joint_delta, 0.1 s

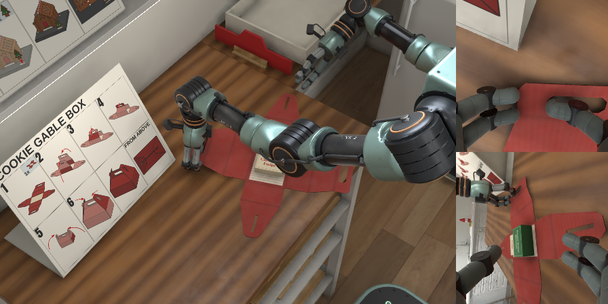R joints 23 9 72 68 -89 80, 566 -108 983, 10 86 -51, 23 -51 -83, 69, tips 0 -44 146, 12 42 146, -12 42 146. L joints 46 -1 39 -1 -84 119, 636 225 885, 0 0 -100, 47 -88 0, 25, tips 0 22 129, 12 -20 130, -12 -20 131. Torso joints 833. Base. Camera -205 1026 2280, 44 -48 -76, -74 -67 0

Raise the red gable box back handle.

R509480474483494506501t500500500i500500500m500500500 L500477500483499461485t500484491i500514493m500514493 B500500500
